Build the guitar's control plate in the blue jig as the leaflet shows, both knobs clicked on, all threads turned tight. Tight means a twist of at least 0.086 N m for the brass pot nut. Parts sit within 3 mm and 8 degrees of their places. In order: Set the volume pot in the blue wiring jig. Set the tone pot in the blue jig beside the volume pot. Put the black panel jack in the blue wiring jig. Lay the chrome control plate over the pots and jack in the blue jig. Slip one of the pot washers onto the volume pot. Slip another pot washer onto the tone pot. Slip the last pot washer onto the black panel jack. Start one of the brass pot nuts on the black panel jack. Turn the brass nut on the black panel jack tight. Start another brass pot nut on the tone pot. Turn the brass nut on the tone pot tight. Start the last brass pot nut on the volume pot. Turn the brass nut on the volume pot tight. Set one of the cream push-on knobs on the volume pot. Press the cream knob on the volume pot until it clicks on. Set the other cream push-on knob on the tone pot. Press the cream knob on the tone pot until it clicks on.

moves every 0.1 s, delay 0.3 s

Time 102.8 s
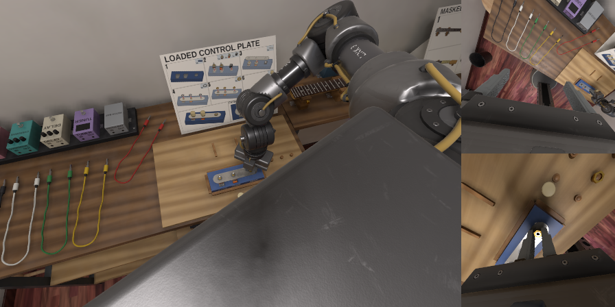C560 R517675335500600500589500455015e558572367 L370564303500600500581500558110e381488241 E464560

R500500500500560500500
R500500500500559500500e503503499
R500500500500559500500
R500500500501559500500
R500500500501559500500
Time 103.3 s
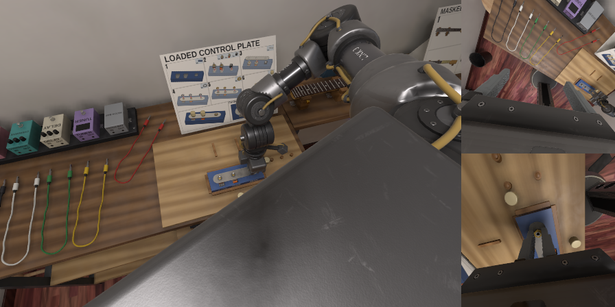C560 R517675335500600500502500400015e560574367 L370564303500600500581500558110e381488241 E464560

R500500500500559500500e502503498
R500500500500559500500
R500500500500559500500
R500500500500560500500
R500500500500559500500e501502499
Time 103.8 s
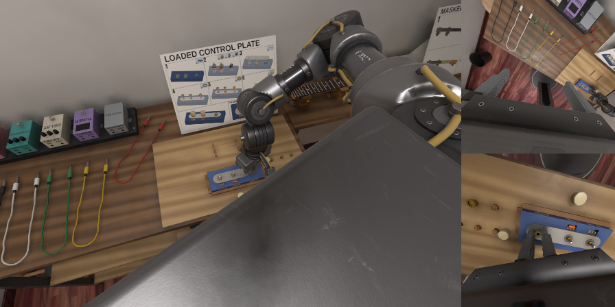C560 R517675335500600500413500452015e562576366 L370564303500600500581500558110e381488241 E464560

R499500500500560500500
R499500500500559500500
R500500500500559500500
R500500499500559500500
R500500500500559500500e500502498
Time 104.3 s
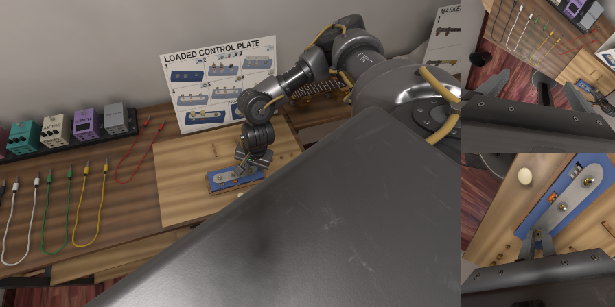C560 R517675335500600500411500546015e563577365 L370563303500600500581500558110e381488241 E464560

R500500500500560500500
R499500500500559500500
R499500500500559500500
R500500500500559500500e501502499
R500500500500556500500
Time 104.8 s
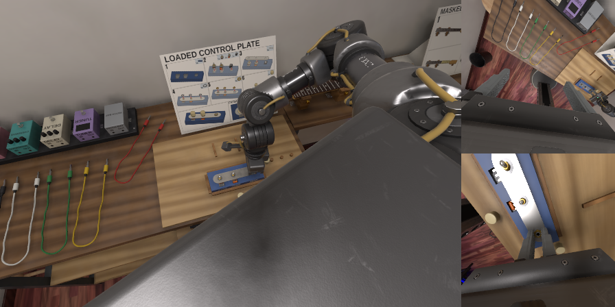C560 R517675335500600500511500599015e565580364 L370564303500600500581500558110e381488241 E464560

R500500500500534500500
R500500500500512500500
R500500500500502500500
hold
R500500500500500500507
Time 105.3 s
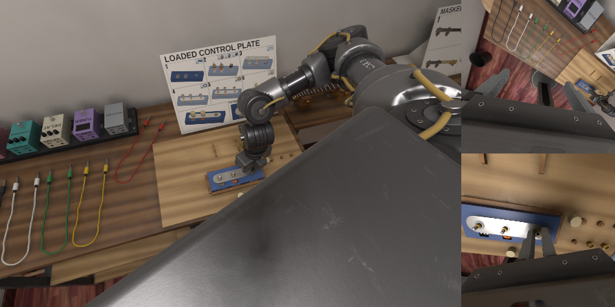C560 R517675335500600500581500558015e566581363 L370564303500600500581500558110e381488241 E464560

hold
hold
hold
R500500500500496500500
R500499500500476500500
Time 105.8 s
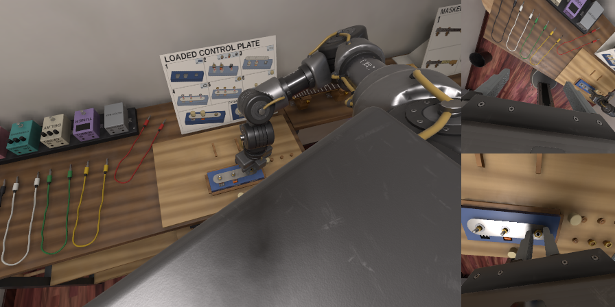C560 R517675335500600500583500556022e566581363 L370564303500600500581500558110e381488241 E464560

R500499500500454500500
R500500499500443500500e496496502
R500500499500440500500
R500500500500440500500
R500500500500441500500
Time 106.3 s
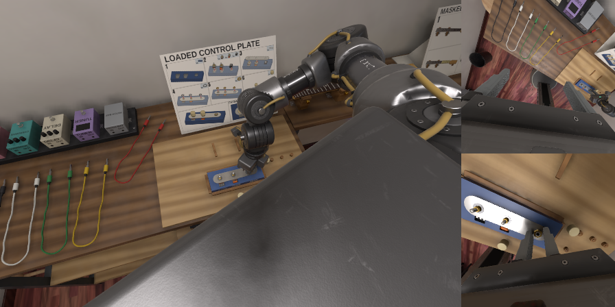C560 R517675335500600500540500592022e565580364 L370564303500600500581500558110e381488241 E464560

R500500500500442500500e496494503
R500500500500441500500
R500500500500441500500
R500499500500441500500
R500499500500440500500e497496502
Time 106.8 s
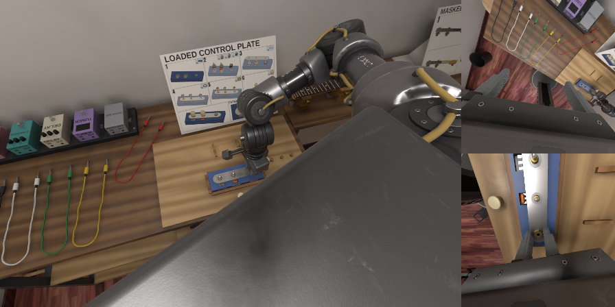C560 R517675335500600500437500578022e563578365 L370564303500600500581500558110e381488241 E464560

R501500500500440500500
R500500500500441500500e497496502
R500500500500441500500
R500500500500441500500e496495502
R500500500500441500500
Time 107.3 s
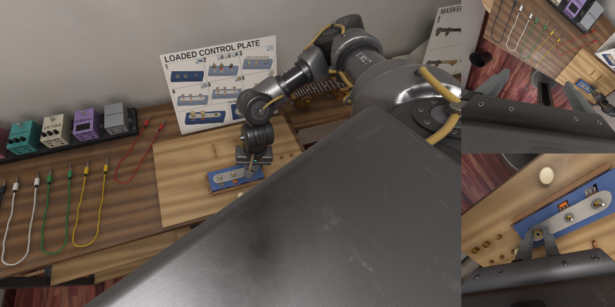C560 R517675335500600500402500479022e562577366 L370564303500600500581500558110e381488241 E464560

R500499500500441500500
R500500499500442500500e497496502
R500500499499440500500
R500500500499441500500
R500500501500441500500e497495502
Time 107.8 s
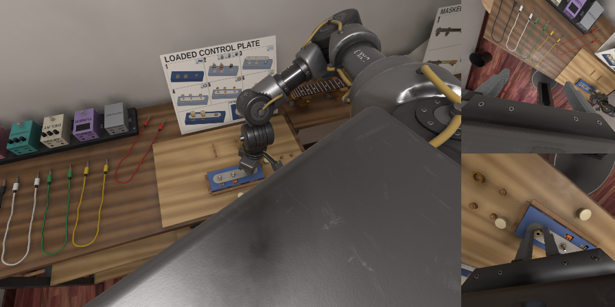C560 R517675335500600500472501404022e560574366 L370564303500600500581500558110e381488241 E464560

R500499500500441500500
R500499499500441500500
R500500499500444500500e497496502
R500500500500464500500
hold
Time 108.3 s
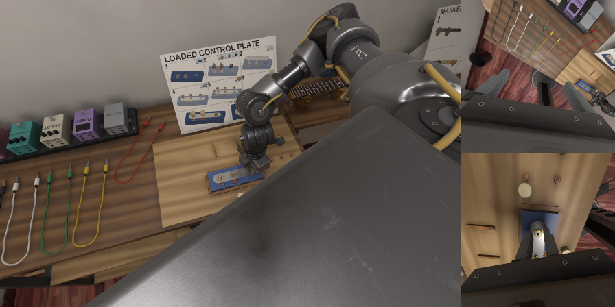C560 R517675335500600500564500423022e558573367 L370564303500600500581500558110e381488241 E464560

hold
hold
R500500500500500500490
hold
hold
hold
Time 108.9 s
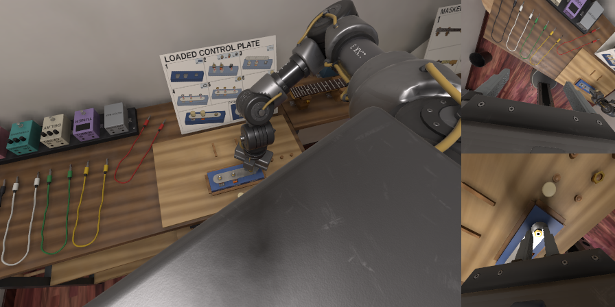C560 R517674335500600500590500457022e557571368 L370564303500600500581500558110e381488241 E464560

R500500500500513500500
R500500500500536500500
R500500500500553500500e505502500
R500500500500559500500
R500500500500559500500
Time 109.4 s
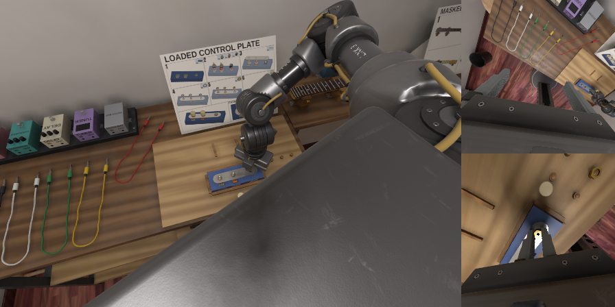C560 R517675335500600500583500445015e558572367 L370564303500600500581500558110e381488241 E464560

R500500500500559500500e504503499
R500500500501559500500
R500500500501559500500
R500500500500560500500
R500500500500559500500e503504498
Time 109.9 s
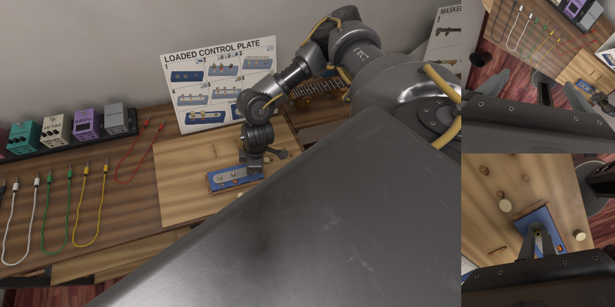C560 R517675335500600500481500402015e560574367 L370564303500600500581500558110e381488241 E464560

R500500500500558500500
R499500500501560500500e502502500
R499500500501560500500
R499500500500559500500
R500500500500559500500
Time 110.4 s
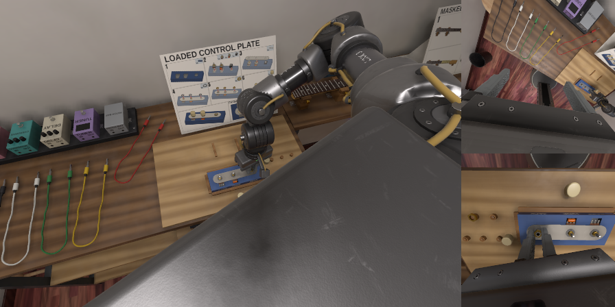C560 R517675335500600500404500472015e562576366 L370564303500600500581500558110e381488241 E464560

R500500500500559500500e502502499
R500500500500559500500
R500500500500560500500
R500500500500560500500
R500500500500559500500e501503498
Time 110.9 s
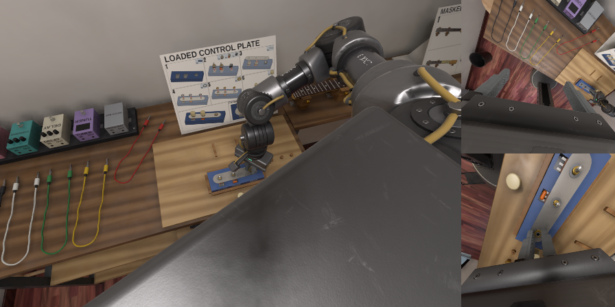C560 R517675335500600500423500564015e563578365 L370564303500600500581500558110e381488241 E464560

R500500500500559500500
R500500500500559500500
R500500500500560500500
R500500500500559500500e500502499
R500500500500546500500
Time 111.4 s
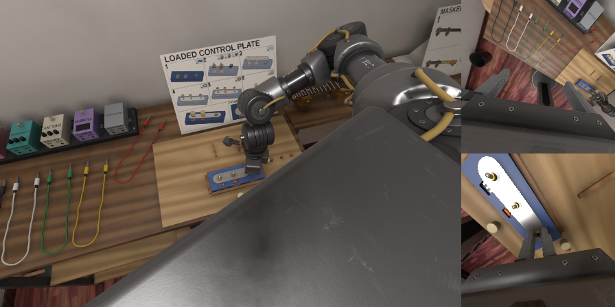C560 R517675335500600500532500595015e565580364 L370564303500600500581500558110e381488241 E464560

R500500500500523500500
hold
hold
R500500500500499500507
hold
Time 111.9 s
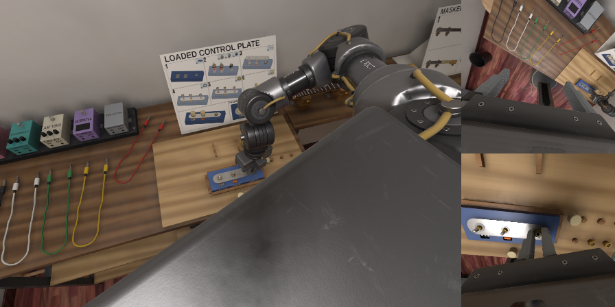C560 R517675335500600500583500556015e566581363 L370563303500600500581500558110e382488241 E464560

hold
hold
R499500499500496500500
R500500499500476500500
R500500500500454500500
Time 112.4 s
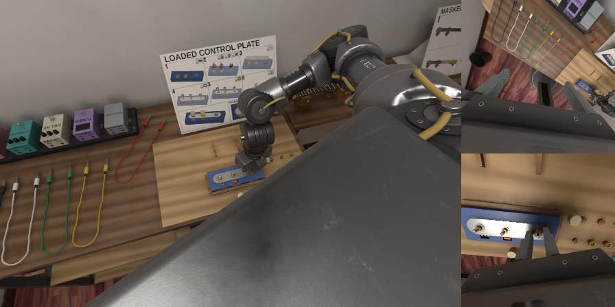C560 R517675335500600500582500557022e566581363 L370563303500600500581500558110e382488241 E464560

R500499500500443500500
R500499500500442500500e496495502
R500500500500441500500
R500500500500441500500
R500500500500440500500e496496502
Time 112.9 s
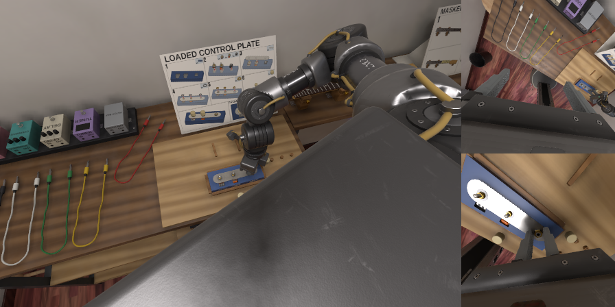C560 R517674335500600500529500596022e565581363 L370563303500600500581500558110e381488241 E464560

R500500500500441500500
R501500500500441500500
R500500500500441500500e497496502
R500499500500441500500
R500499500500441500500
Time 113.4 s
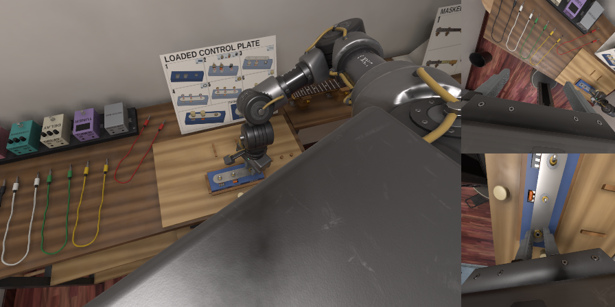C560 R517675335500600500429500570022e563579365 L370564303500600500581500558110e381488241 E464560

R500500500500441500500e497496502
R500500500500442500500
R500500500500441500500e497494503
R500500499500441500500
R500500500500441500500
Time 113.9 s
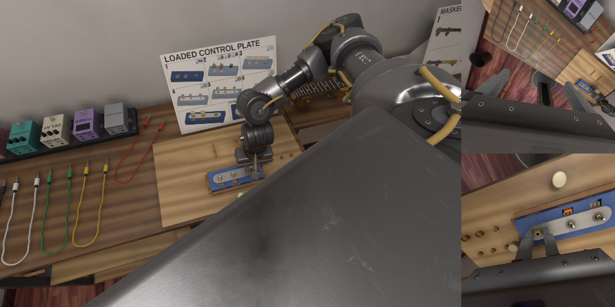C560 R517675335500600500405500469022e562577365 L370564303500600500581500558110e381488241 E464560

R500500500499441500500
R500500500499442500500e497495502
R500500500500441500500
R500499500500441500500
R500499500500441500500e497495502
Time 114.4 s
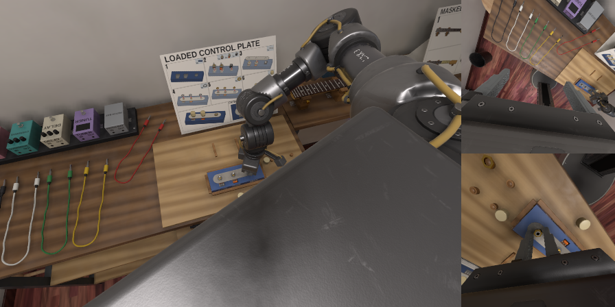C560 R517675335500600500494500400022e560574367 L370564303500600500581500558110e381488241 E464560

R501500499500441500500
R501500499499445500500e497494502
R500500500499465500500
R499500500500486500500
hold
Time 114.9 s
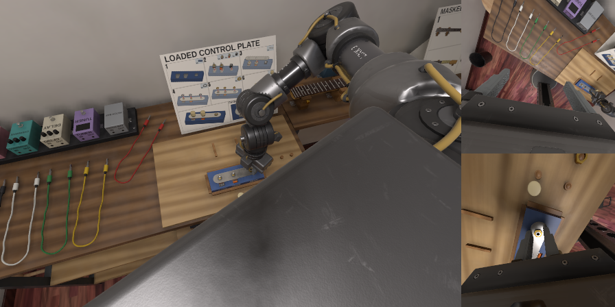C560 R517675335500600500579500439022e558572367 L370564303500600500581500558110e382488241 E464560

hold
R501500500500501500495
hold
hold
hold
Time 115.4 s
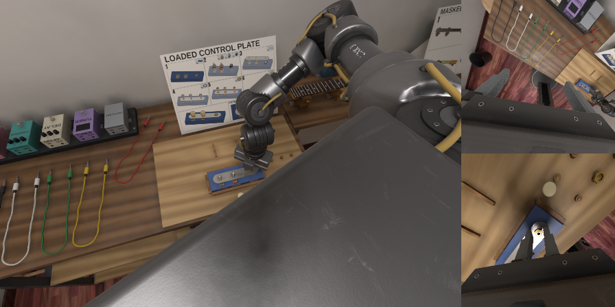C560 R517675335500600500590500457022e557571368 L370564303500600500581500558110e381488241 E464560

R500499500500500500495
hold
R500500500500504500500
R500500500500524500500
R500500500500546500496
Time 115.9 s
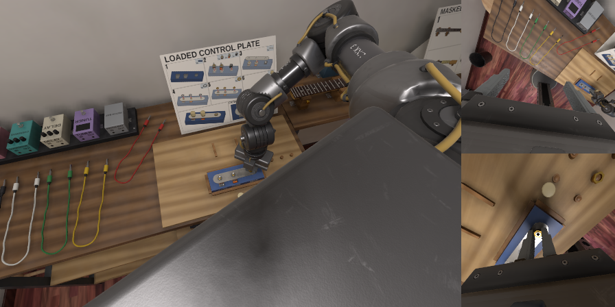C560 R517675335500600500590500457015e557571368 L370564303500600500581500558110e381488241 E464560

R499500500500557500505
R499500500500558500500e503503499
R500500500500558500500
R500500500501559500500
R500500500501558500500e503503499
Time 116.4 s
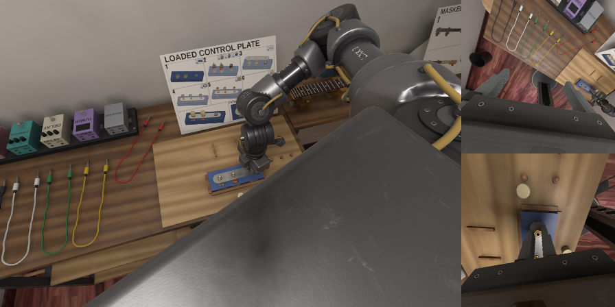C560 R517675335500600500535500406014e559573367 L370564303500600500581500558110e381488241 E464560

R500500500500559500500
R500500500500558500500
R500500500500559500500
R500500500501559500500e502504499
R500500500501559500500
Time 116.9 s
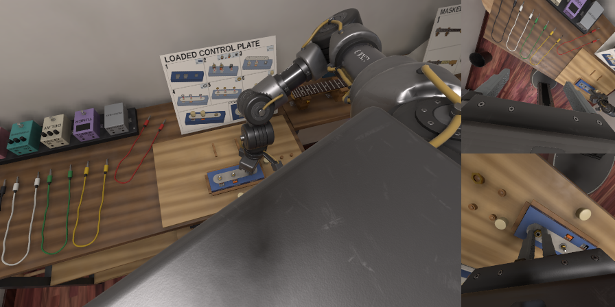C560 R517675335500600500442500418014e561575366 L370564303500600500581500558110e381488241 E464560

R500499500500559500500
R499500500500558500500e502503499
R500500500500559500500
R500500500500559500500
R500500500500558500500e502502499
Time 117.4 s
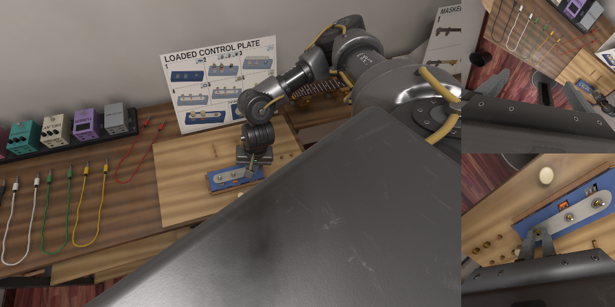C560 R517675335500600500403500523014e563577365 L370563303500600500581500558110e381488241 E464560

R500500500500559500500
R500500500500559500500
R500500500500555500500
R500500500500535500500
hold
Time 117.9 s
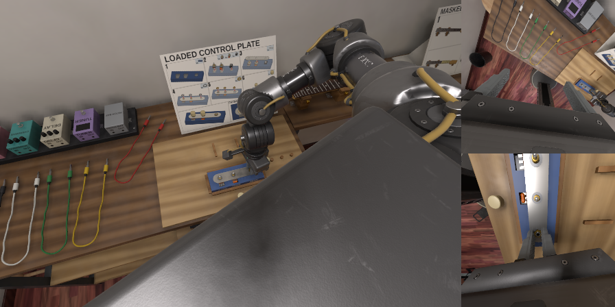C560 R517675335500600500475500597014e564579364 L370564303500600500581500558110e381488241 E464560

hold
hold
R500499500500516500500
R500499500500529500500e499499500
R500500500500522500500
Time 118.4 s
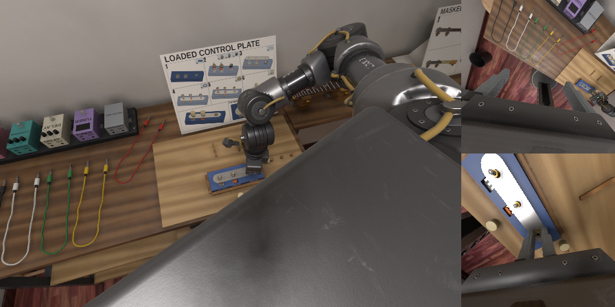C560 R517675335500600500506500600014e565580364 L370564303500600500581500558110e381488241 E464560

R500500500500508500500
hold
hold
R500500500500516500500
R500500500500529500500
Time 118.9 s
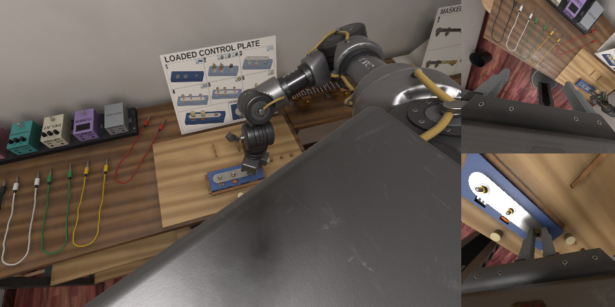C560 R517675335500600500533500594015e565580364 L370564303500600500581500558110e381488241 E464560

R500500500500522500500
R500500500500509500500
hold
hold
R500500500500500500510
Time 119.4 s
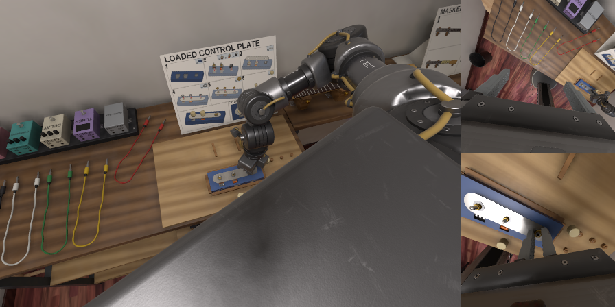C560 R517675335500600500558500582015e565581363 L370564303500600500581500558110e381488241 E464560

R500500500500500500507
hold
hold
hold
hold
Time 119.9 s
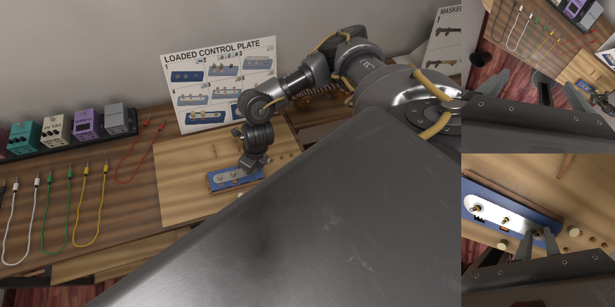C560 R517675335500600500558500581022e565581363 L370564303500600500581500558110e381488241 E464560

R501490500500499500500
R502482500500495500500
R508485500500482500500
R514492501500469500500
R518498501500462500500e517492499
R518500502500460500500
R518501502500460500500
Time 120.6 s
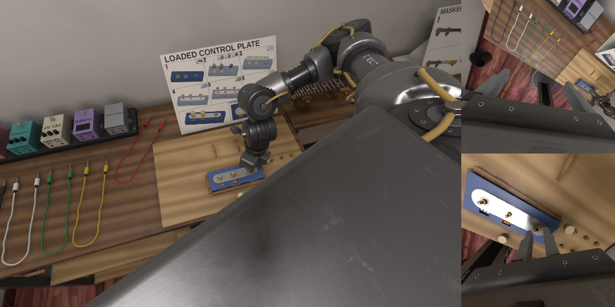C560 R520670335500600500543500591022e569577364 L370564303500600500581500558110e382488241 E464560

R518501502500461500500
R518501501500460500500
R518501501500460500500
R518501501500460500500
R518501501500460500500e518493495
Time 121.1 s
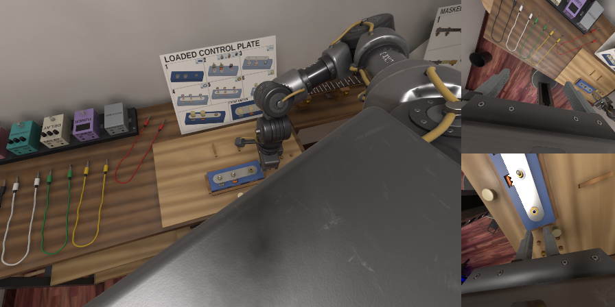C560 R529670336500600500472500596022e579575362 L370564303500600500581500558110e381488241 E464560

R518501501500459500500e518492495
R518501502500460500500
R518501502500460500500
R518501502500460500500
R518501501500460500500
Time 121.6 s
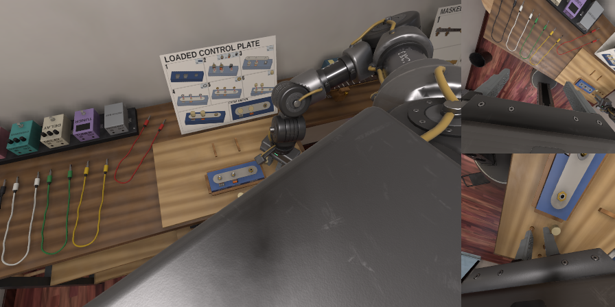C560 R539670336500600500414500551022e589571359 L370564303500600500581500558110e381488241 E464560

R518502501500460500500
R516504501500463500500
R514507501500468500500
R509510501500480500500
R504512501500491500500e501503499
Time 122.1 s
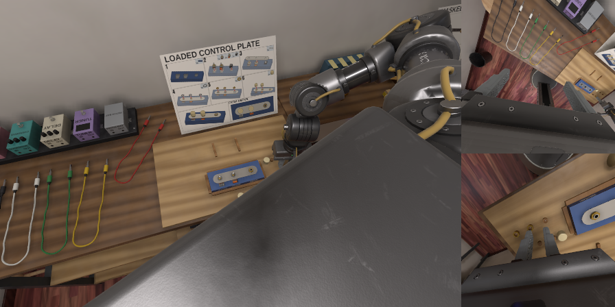C560 R548671337500600500402500481022e599569354 L370564303500600500581500558110e381488241 E464560

R501509500e499502501
Re499500501
hold
hold
hold
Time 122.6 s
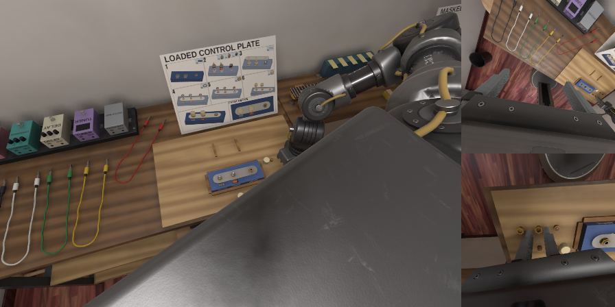C560 R551676338500600500410500457022e600570353 L370564303500600500581500558110e381488241 E464560

hold
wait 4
R500501499500503500500
R499502499500507500500
R499505500500510501500
R499507500500512501500
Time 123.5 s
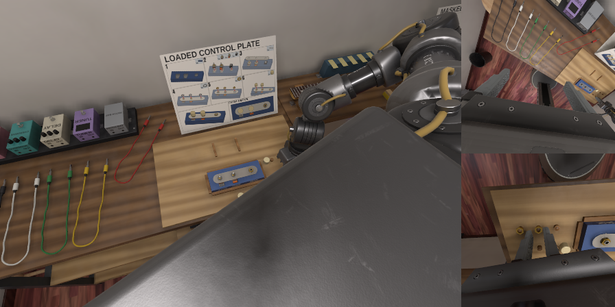C560 R551676338500600500409500458022e600570353 L370564303500600500581500558110e381488241 E464560

R500507500500508500500
R500506500
R500504500
hold
hold
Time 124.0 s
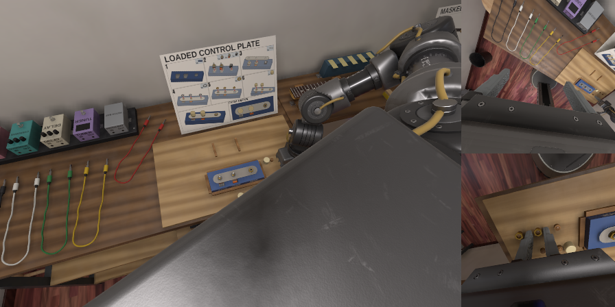C560 R551679338500600500404500472022e600571353 L370564303500600500581500558110e381488241 E464560

R500500499500500500478
hold
R500500500
hold
hold
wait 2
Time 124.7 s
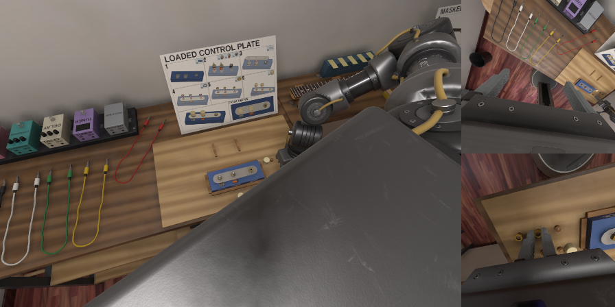C560 R551680338500600500404500472014e599572353 L370564303500600500581500558110e381488241 E464560

hold
R500491500500500500505
R499481500
R496473499500494500500
R492472498500486500500
R486481497500476500500
R480493497500468499500e478502514
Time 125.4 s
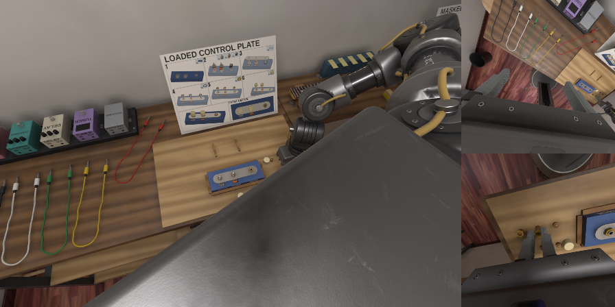C560 R550673338500600500405500469014e601569353 L370564303500600500581500558110e381488241 E464560

R477499497500463499500e472505516
R477500497500462500500
R477499497500462500500
R478498497500463500500
R479499496500463500500
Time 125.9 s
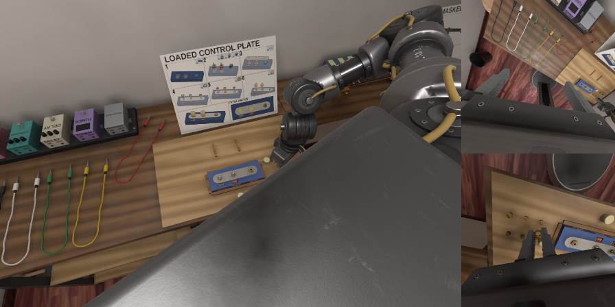C560 R541668336500600500438500422014e590569359 L370564303500600500581500558110e382488241 E464560

R478499496500462500500
R477499497500463500500e472502509
R477499497500463500500
R478499497500463500500
R479499496500463500500
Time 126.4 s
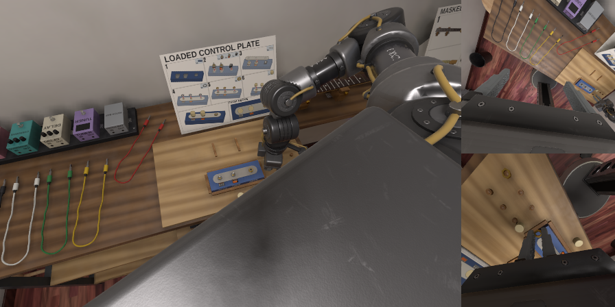C560 R530667335500600500496500400014e579572363 L370563303500600500581500558110e381488241 E464560

R478498496500462500500
R477499497500462500500
R477499497500462500500e471499504
R477499496500463500500
R478499496500463500500
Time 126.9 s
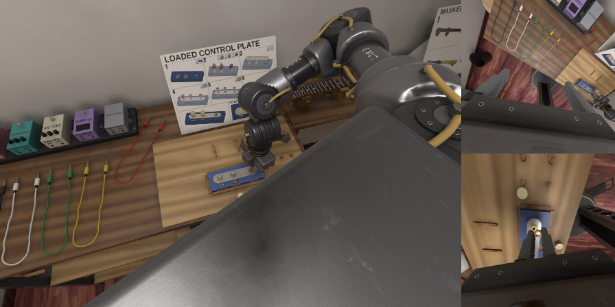C560 R517667333500600500566500425014e561574366 L370564303500600500581500558110e381488241 E464560

R478499497500463500500
R480499497500465500500
R483501497500470500500
R489506498500480500500
R495510499500491500500
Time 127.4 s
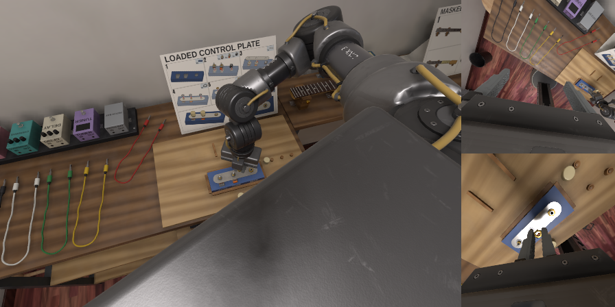C560 R505666331500600500599500484014e547574367 L370564303500600500581500558110e382488241 E464560

R499508500
R500503500
R500501500500500500500
R500500500
hold
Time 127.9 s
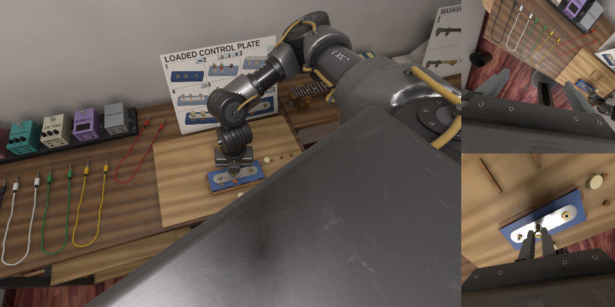C560 R502669330500600500600500503014e544576366 L370564303500600500581500558110e381488241 E464560

hold
hold
hold
R500507500
R500513500
R501512500
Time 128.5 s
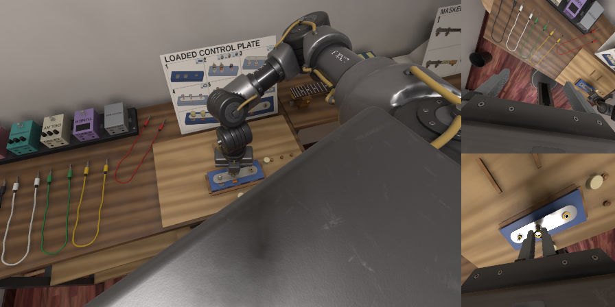C560 R502669330500600500600500503014e544576366 L370564303500600500581500558110e381488241 E464560

R500508500
hold
R500501499
hold
hold
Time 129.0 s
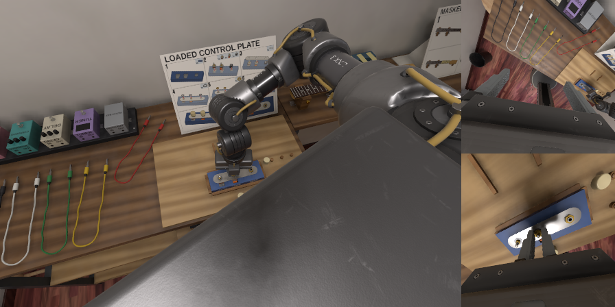C560 R502674330500600500600500503014e544579365 L370564303500600500581500558110e381488241 E464560

R500501499499524500500
R500501499500547500500e503503500
R500501499500558500500
R500501499500559500500
R500501499500559501500
